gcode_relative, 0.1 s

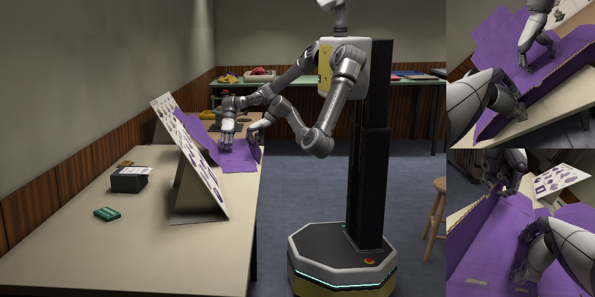R 573 -61 798, 1 1 -100, 22 98 1, 74, tips 11 5 133, 25 96 135, 6 96 135, -11 98 131. L 461 53 832, 5 0 -100, -100 7 -5, 0, tips 18 -42 122, 19 -60 124, 7 -49 67, -11 -46 61. Base. Camera 694 1998 1385, -4 -96 -28, -100 5 -3

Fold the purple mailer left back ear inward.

T1 G91 G1 X0.4 Y0.1 Z-0.3 A0.0 B0.0 C0.0 S75.3
T2 G91 G1 X0.4 Y0.1 Z-0.2 A0.0 B0.0 C0.0 S0.1
T2 M100 (thumb) -0.3 1.8 -0.6
T2 M100 (index) 0.0 -1.1 -0.4
